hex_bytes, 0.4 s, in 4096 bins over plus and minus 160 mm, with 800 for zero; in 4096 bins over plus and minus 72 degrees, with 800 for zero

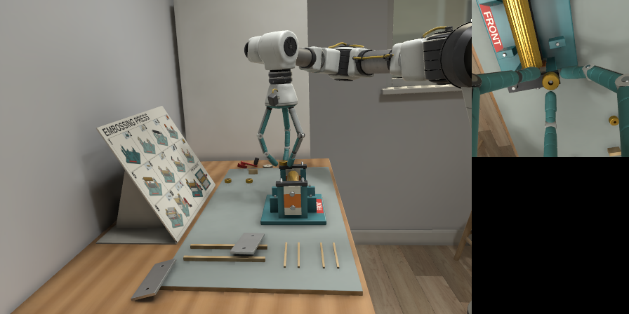R 110 259 1033, 0 100 0, -64 0 77, 30, tips 0 -21 200, 18 10 199, -18 11 200. Base. Camera 379, -1 23 97, 100 6 0

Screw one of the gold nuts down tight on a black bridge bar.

7FF8067FE7FB802255E0780083F8007D47EF80083F7D97FF800800800
